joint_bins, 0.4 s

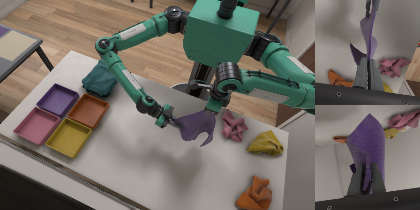R joints 79 43 -94 104 -39 31 -70, 559 -2 183, -2 93 -38, -100 -2 0, 13. L joints 110 27 -83 94 109 -104 -19, 556 82 402, 0 0 -100, -100 0 0, 3. Torso joints 609. Base. Camera 972 13 1049, -47 -17 -86, -40 92 4

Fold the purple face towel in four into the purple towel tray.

127 137 132 130 130 136 125 29 128 128 128 128 128 128 128 8 128 128 128 128
